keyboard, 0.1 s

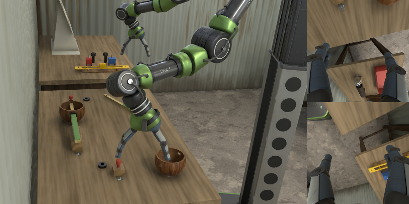R -58 611 2005, 0 100 0, -100 0 7, 126, tips 0 -75 146, 12 74 147, -12 74 147. L 11 609 963, 0 100 0, 100 0 -7, 126, tips 0 75 145, 12 -74 147, -12 -74 147. Base. Camera 798, 3 41 91, 100 -7 0

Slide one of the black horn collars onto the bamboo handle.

B 14 -25 2.9
